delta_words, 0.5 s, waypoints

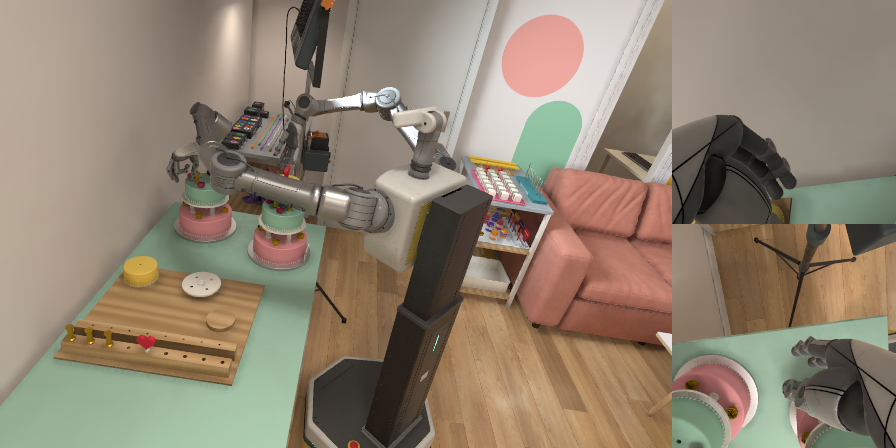R -164 686 1719, -69 41 -59, 31 91 27, 45, tips 26 88 116, 35 145 115, 6 155 121, -23 146 116. L -450 738 1466, -5 100 -2, 91 5 41, 32, tips 15 -27 134, 25 -75 135, 7 -74 135, -11 -43 71. Base. Camera 1027, 7 50 86, 99 -15 0

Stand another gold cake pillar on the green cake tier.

R right 0 close 1t500501500m500500500r500500500 L left 28 down 48 near 198 ccw 6 open 1t500501500i500500500m500500500r500500500 B500500500
